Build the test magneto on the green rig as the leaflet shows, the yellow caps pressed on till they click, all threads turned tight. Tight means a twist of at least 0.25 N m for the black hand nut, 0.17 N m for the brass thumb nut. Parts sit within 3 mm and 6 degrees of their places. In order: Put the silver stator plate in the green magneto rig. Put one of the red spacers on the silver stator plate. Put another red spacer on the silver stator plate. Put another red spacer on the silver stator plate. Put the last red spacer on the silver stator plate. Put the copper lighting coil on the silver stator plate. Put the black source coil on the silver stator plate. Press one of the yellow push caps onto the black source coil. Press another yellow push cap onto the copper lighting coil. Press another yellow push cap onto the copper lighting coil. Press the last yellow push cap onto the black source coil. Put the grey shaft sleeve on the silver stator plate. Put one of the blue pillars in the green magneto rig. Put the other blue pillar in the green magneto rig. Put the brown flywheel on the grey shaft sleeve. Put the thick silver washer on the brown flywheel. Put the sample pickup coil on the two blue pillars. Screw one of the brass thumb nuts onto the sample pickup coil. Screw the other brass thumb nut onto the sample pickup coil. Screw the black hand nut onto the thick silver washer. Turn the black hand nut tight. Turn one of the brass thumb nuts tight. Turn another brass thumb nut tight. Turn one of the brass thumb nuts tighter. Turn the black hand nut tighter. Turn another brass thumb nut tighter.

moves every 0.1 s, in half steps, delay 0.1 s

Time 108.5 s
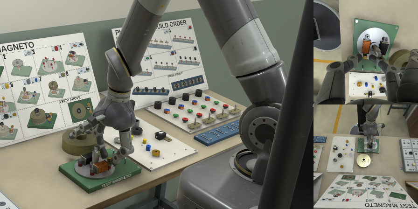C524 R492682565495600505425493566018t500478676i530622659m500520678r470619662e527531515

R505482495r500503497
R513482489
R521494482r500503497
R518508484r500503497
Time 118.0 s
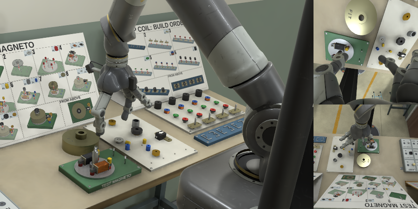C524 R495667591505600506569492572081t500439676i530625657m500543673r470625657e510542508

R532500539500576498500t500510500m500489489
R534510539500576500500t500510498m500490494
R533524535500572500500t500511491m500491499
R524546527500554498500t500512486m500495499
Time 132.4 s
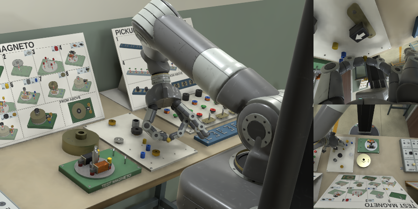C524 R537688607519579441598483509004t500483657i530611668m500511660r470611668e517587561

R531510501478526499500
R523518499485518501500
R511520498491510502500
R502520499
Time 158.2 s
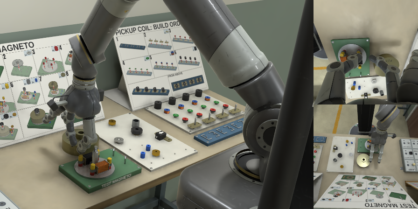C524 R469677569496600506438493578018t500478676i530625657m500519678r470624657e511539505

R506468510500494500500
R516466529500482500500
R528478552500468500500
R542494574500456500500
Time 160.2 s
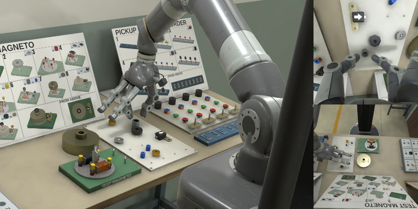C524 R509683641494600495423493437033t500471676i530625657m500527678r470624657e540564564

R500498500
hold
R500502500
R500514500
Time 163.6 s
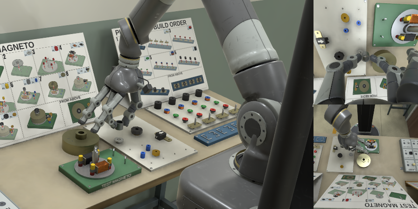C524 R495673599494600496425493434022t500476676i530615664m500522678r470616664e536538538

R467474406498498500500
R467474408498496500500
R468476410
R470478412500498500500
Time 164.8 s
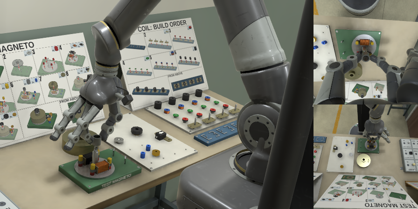C524 R483667564495600495428493431022t500476676i530615664m500522678r470616664e536528519

hold
R502508500
R501516502
R500522502
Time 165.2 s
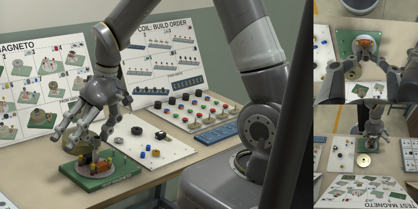C524 R483669564495600495428493431022t500476676i530615664m500522678r470616664e535528520

R500524502
R500526500e482512506
R500528500
R500534500
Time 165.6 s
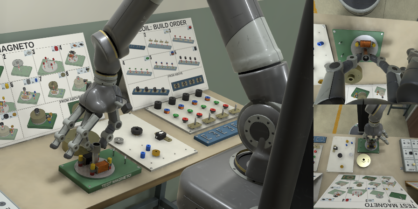C524 R483675565495600495428493431022t500476676i530615664m500522678r470616664e532531522

R502540500
R500536500
R500526500
R500512500
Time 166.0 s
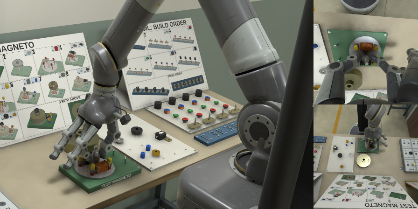C524 R483683565495600495428493431022t500476676i530615664m500522678r470616664e528535526

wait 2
Rm500498499
Rt500501500m500499500
Rt500499500m500501500
Rt500498500m500502500
Rt500496500m500503500
Rm500503500
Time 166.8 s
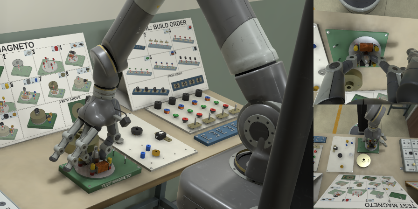C524 R483683565495600495428493431026t500474676i530615664m500524678r470616664e528535526

Rt500497500i500503498r500503498
Ri500506496r500506496
Ri500507495r500506495
R500486500i500505496r500504496
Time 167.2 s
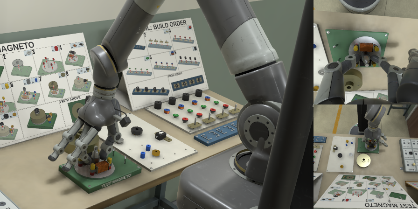C524 R483683565495600495428493431031t500472676i530621660m500526678r470621660e528535526

R500470500i500503497r500504496
R500462500r500503497
R500466500r500503497
R500480500i500501499r500503497
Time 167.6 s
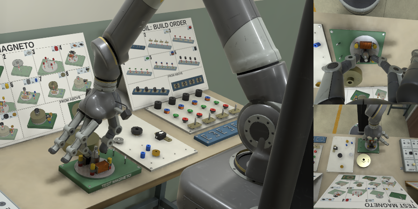C524 R483676565495600495428493431031t500472676i530624657m500526678r470619662e532531523

Rr500503497
Rr500503497
Rr500503497
R502498500t500504500m500496500r500508493
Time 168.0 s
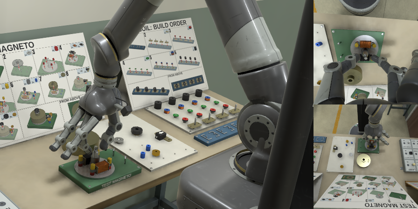C524 R483675565495600495428493431031t500472676i530624657m500526678r470616664e532531523

R502484500t500504499i500500501m500495499r500508493
R505470505t500511497i500497503m500484495r500505496
R518464519500504498500t500503499i500500501m500497499r500505496
R536466538500506498500t500508497i500496504m500489496r500501499
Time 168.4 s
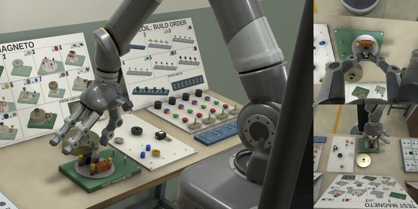C524 R484670566495600496427494432013t500479674i530624658m500515675r470621660e535529521

R556488559500508498500t500498502i500501499m500506503r500503497
R572514575500508498500t500497502r500504496
R581532582500510498500m500507503
R582536584502510499500i500504496e507522547
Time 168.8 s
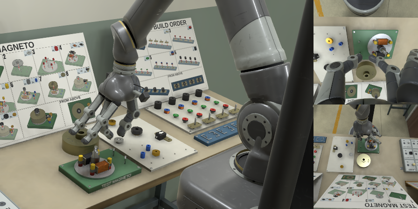C524 R499671581496600496423495437019t500477676i530622660m500520678r470621660e539530528

R581536582503510497500
R576536576503510497500
R564532567502508499500
R553530552502506499500i500504496
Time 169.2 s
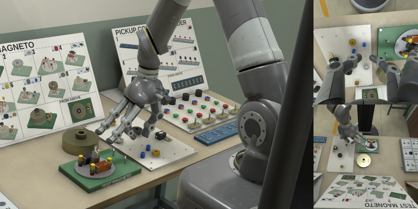C524 R515679598497600497419496442020t500477676i530622659m500520678r470621660e541536539

R531528532502504499500
R515528516
R505516505i500503497
R502506500
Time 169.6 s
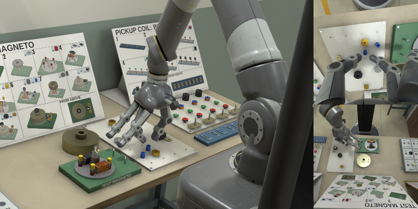C524 R520685603498600498418497444020t500477676i530622660m500520678r470621660e542540544

hold
Ri500503497
hold
R498512500
R498526500500502500500
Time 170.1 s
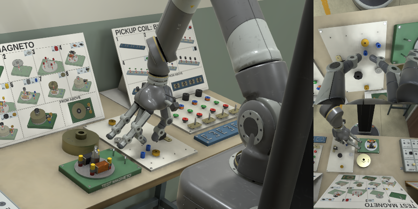C524 R520685603498600499418498443020t500477676i530621661m500520678r470621660e541540545

R500530500i500503497
R500524498
R500512498
Ri500503497
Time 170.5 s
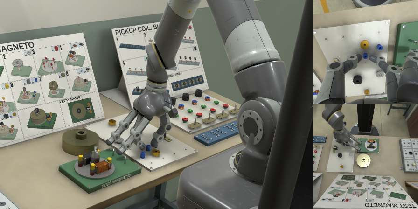C524 R520691603498600498417498444020t500477676i530620662m500521678r470621660e540543547

hold
Ri500503497
Rt500504500i500506494m500497500r500503497
Rt500506500m500495500
Rm500495500
Rt500506500m500495500r500504496
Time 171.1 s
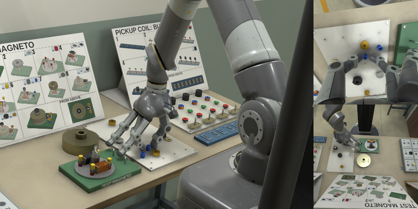C524 R520691603498600499417498444014t500480676i530619662m500517678r470620661e540543547

Rt500506500m500495500
Rt500502499i500505495m500496499r500504497
Ri500503497r500502498
Ri500502498r500500499
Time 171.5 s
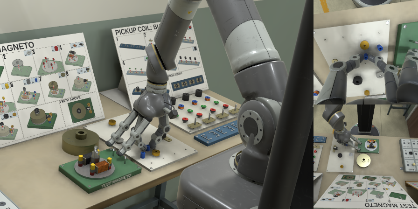C524 R520691603498600499417498444010t500483677i530619662m500516679r470622660e540543547

Ri500502498m500497498r500498502
R500494500i500503498r500495504
R500486500
R497478497r500499501
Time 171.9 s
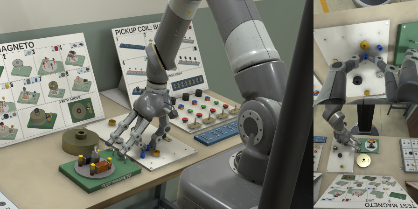C524 R520690603498600499417498444010t500482676i530618663m500516678r470618663e541542546

R491474494500504500500
R477472486500510500500
R463474474500514500500
R447474462500520500500
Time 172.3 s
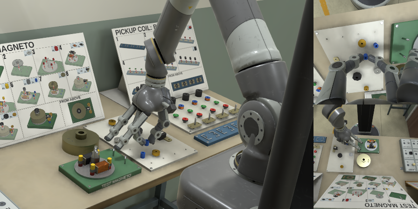C524 R516684600498600499414497448010t500482676i530620661m500516678r470619662e539538541

R437474456500524500500e464484452
R433474453500526500500
R435476453500524500500
R446482460500522500500
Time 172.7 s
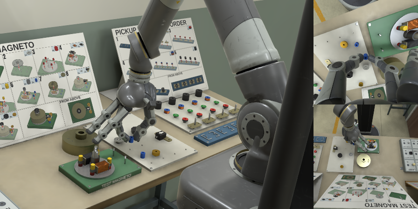C524 R503679591497600499406497465010t500482676i530620661m500516678r470620662e532535531

R456490469498518500500
R470504480498510500500
R484516490500504500500
R495514497500502500500
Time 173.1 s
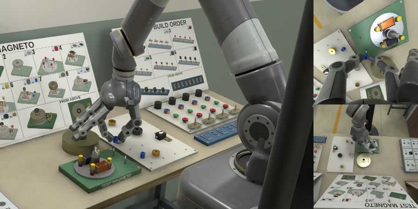C524 R494678585498600499403498476010t500482676i530620661m500516678r470620662e529536528

hold
hold
R502506500
R504514501
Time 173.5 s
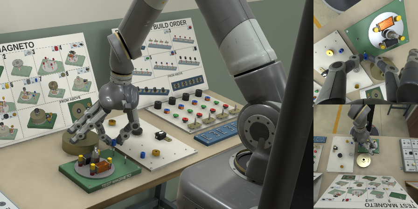C524 R494679584498600499403498476010t500482676i530620661m500516678r470620662e528536528

R504518501
R502518500
R500524500
R500528500
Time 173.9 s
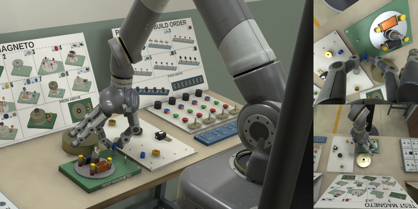C524 R494683585498600499403498476010t500482676i530620661m500516678r470620662e527538530

R500526500
R500518500
R500508500
hold
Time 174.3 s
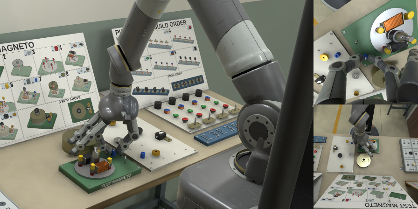C524 R494688585498600499403498476010t500482676i530620661m500516678r470620662e525541532

R500500500
hold
Rm500498499
Rt500501500m500499500
Rt500499500m500501500
Rt500497500m500502500
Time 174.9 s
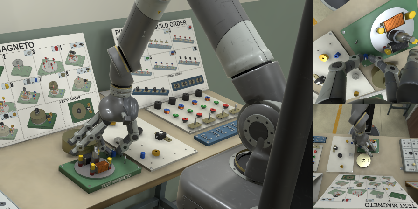C524 R494688585498600499403498476011t500482676i530620661m500516678r470620662e525541532

Rt500496500m500503500
Rt500496500m500504500
Rt500497500i500502498r500502498
Ri500503497r500503497
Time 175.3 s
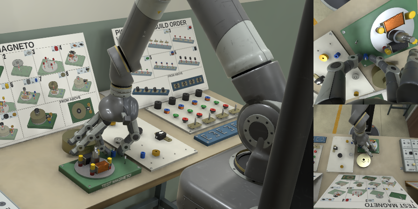C524 R494688585498600499403498476019t500478676i530620661m500520678r470620662e525541532

R500498500
R500482500
R504466501500502500500i500502499r500505496
R517454504500512502500
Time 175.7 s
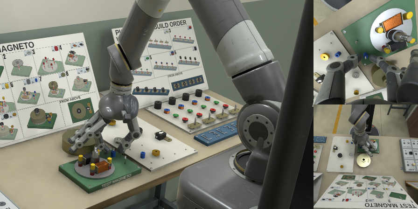C524 R495685585498600499403498477020t500477676i530623658m500521678r470619662e527538531

R534454510500524502500i500501499
R560476517499540504500r500504496e525480490
R575500520499552504500i500501499
R575514520499550504500r500503497
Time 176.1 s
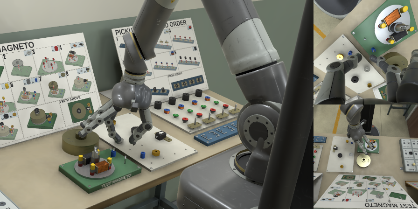C524 R506679588495600500400495505020t500477676i530624657m500521678r470621660e533534529

R563516520501542504500r500505496
R540522512501528502500
R519526505500514500500r500503497
R506518501500504500500
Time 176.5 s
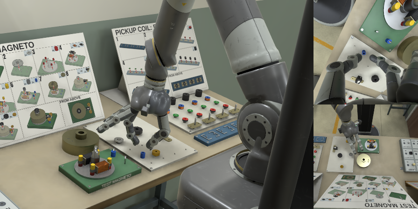C524 R516684591493600502404493527020t500477676i530625657m500521678r470625657e535535533

R502506500
hold
hold
R500514502
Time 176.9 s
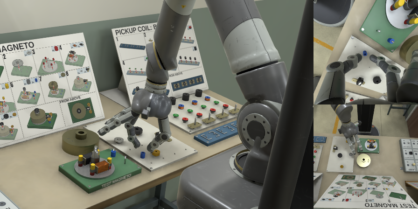C524 R516685591493600502404493527020t500477676i530625657m500521678r470625656e535535533

R500528502
R500530502
R500522500
R500510500
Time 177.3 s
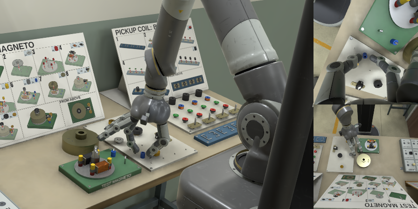C524 R516690591493600502404493527020t500477676i530625657m500521678r470625656e534539537

hold
hold
Rt500505500m500495500
hold
Rt500505500m500495500
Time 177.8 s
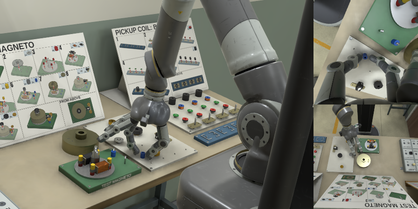C524 R516690591493600502404493527014t500480676i530625657m500518678r470625656e534539537

Rt500505500m500494500
Rt500501499m500498499
Rt500502499i500497503m500497498r500496503
Ri500494505r500494505
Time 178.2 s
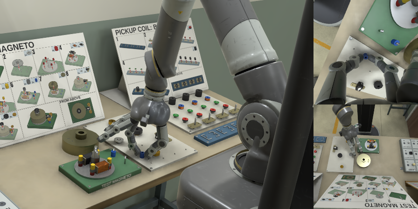C524 R516690591493600502404493527011t500482676i530625657m500516678r470624657e534539537

Rr500494505
R500496500r500496504
R500490500i500497503r500496503
R500482498
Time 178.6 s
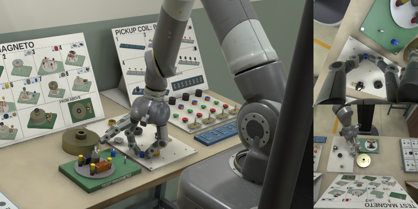C524 R516690591493600502404493527011t500482676i530619662m500516678r470618663e534538537

R499476496
R491472487i500501499
R479470474
R468468461
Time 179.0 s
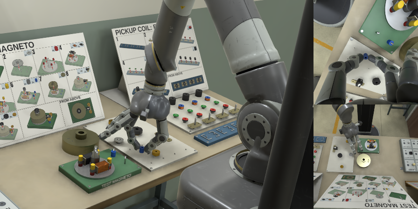C524 R514684588493600502404492527011t500482676i530617664m500516678r470616664e535534531

R460466451
R459468451
R463476456500502500500
R473492469
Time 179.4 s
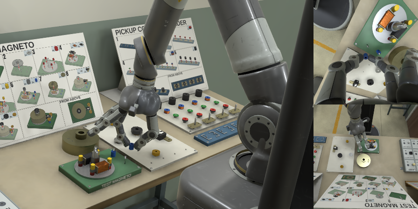C524 R505677578493600503404492528011t500482676i530616665m500516678r470616664e534529521

R484508482
R494514490
R499508498498500500500
hold
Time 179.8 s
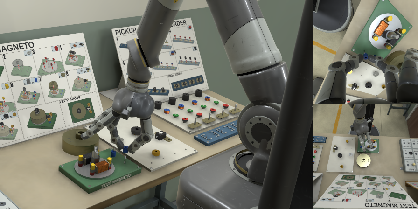C524 R503679575493600502404493528011t500482676i530616665m500516678r470616664e532530521

hold
hold
R502508499
R502516499e489508503
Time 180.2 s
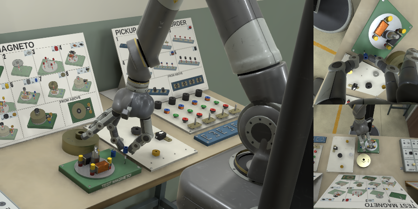C524 R503679575493600502404493528011t500482676i530616665m500516678r470616664e532530521

R502518500e486508505
R500518500
R502522500
R502528500
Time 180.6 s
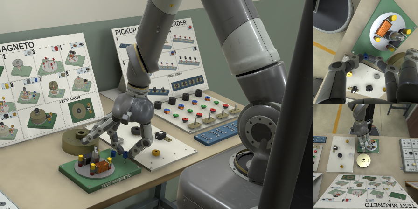C524 R504684575493600502404493528011t500482676i530616665m500516678r470616664e530533523

R500526500
R498518500
R500510500
hold
